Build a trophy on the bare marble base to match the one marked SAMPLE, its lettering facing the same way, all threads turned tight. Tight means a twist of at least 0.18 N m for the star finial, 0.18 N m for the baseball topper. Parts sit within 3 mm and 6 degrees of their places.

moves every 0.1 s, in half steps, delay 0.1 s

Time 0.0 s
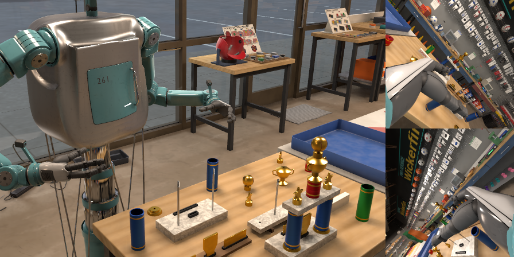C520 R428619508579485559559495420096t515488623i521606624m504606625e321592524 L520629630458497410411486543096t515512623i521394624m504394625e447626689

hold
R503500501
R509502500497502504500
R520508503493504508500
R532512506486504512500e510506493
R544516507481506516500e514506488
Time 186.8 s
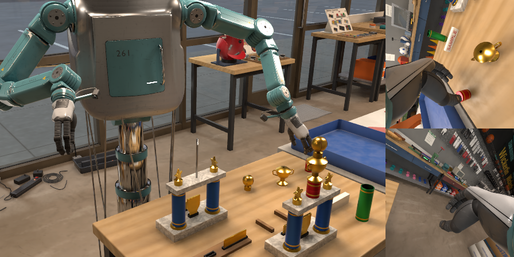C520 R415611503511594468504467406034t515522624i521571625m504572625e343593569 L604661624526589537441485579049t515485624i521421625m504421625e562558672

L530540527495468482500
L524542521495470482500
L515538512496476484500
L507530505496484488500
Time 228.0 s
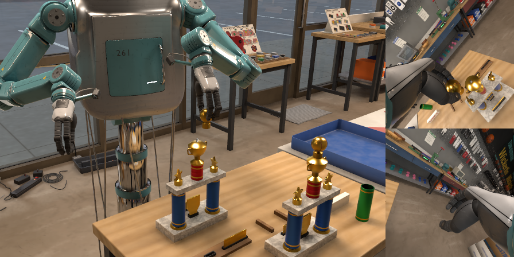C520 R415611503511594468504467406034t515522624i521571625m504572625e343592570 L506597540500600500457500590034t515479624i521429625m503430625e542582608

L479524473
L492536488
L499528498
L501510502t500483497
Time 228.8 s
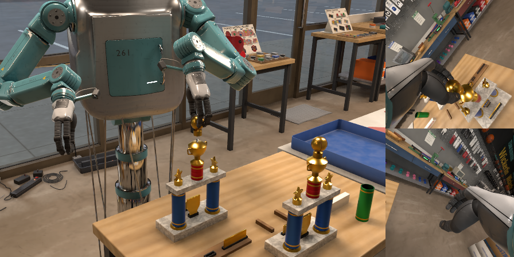C520 R415611503511594468504467406034t515522624i521571625m504572625e343592570 L501601533500600501460499591034t514480625i521430625m503430625e537583604

hold
L500502500
L500504500
L500506500498500501500
L500508500
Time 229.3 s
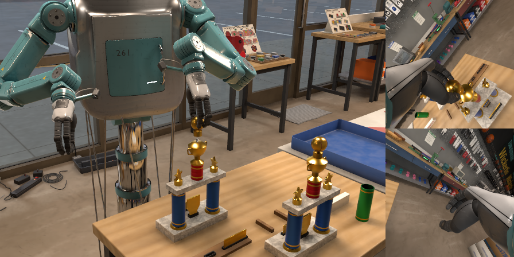C520 R415611503511594468504467406034t515522624i521571625m504572625e343592570 L501601533500600500460500591034t514480625i521430625m503430625e537583604

L500508500
L500506500
L500506500
L500506500
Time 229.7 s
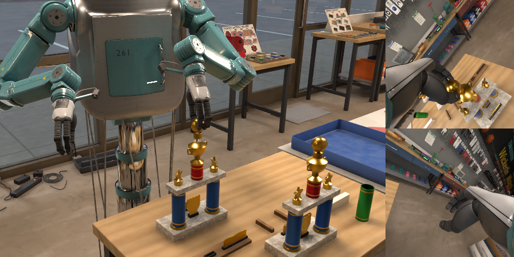C520 R415611503511594468504467406034t515522624i521571625m504572625e343592570 L501603533500600500460500591034t514480625i521430625m503430625e537584605

L500506500
L500508500
L500508500t501482496i500510498m501505499
L500508500
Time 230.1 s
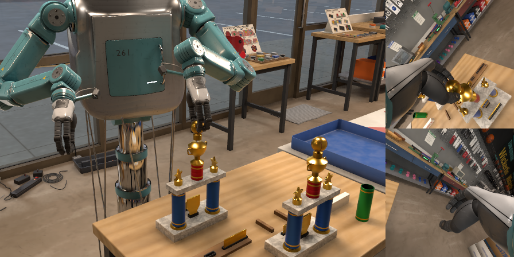C520 R415611503511594468504467406034t515522624i521571625m504572625e343592570 L501605533500600500460500591034t514480625i521430625m504430625e537584606

hold
L500502500
hold
hold
Le516482496
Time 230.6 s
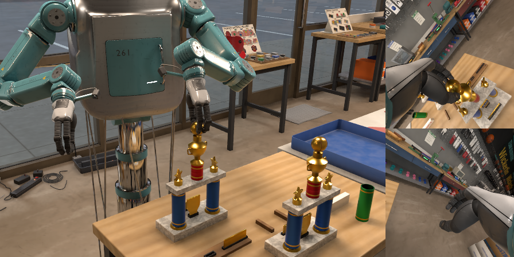C520 R415611503511594468504467406034t515522624i521571625m504572625e343592570 L501605533500600500460500591035t514479624i522429625m504429626e537584606

Le535456489
Le544440484
Le541434483
Lt502483496i499511497m500507498e536432483
